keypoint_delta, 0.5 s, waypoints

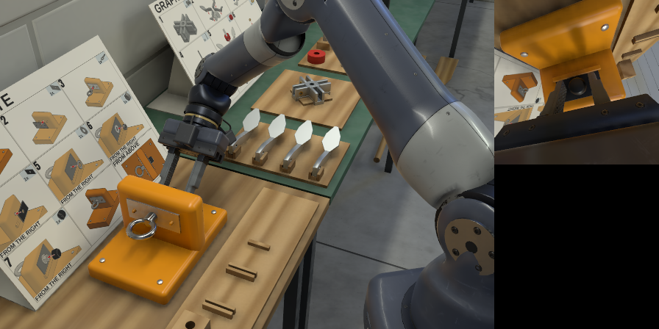R -128 589 719, -32 63 -71, 91 0 -42, 40. Base. Camera 666, 0 59 80, 100 1 0

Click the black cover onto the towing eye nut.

R520467534 B500500500
